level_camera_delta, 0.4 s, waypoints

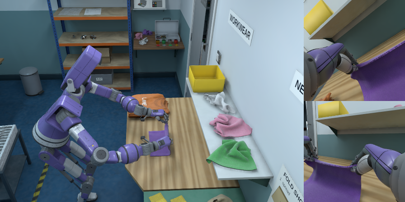R 122 1241 1357, 39 64 66, 83 -55 4, 0, tips 15 39 124, 22 49 125, 4 47 125, -13 47 122. L 112 1233 1552, 56 83 3, -83 56 -4, 0, tips 14 -39 124, 22 -53 126, 3 -53 127, -13 -47 122. Base. Camera 2141, 0 56 83, 100 -1 0

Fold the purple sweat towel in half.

R479510499500500494500t507540477i495475486m501488493 L480509500500500491500t507460476i496527486m502514492r500499500 B501500500
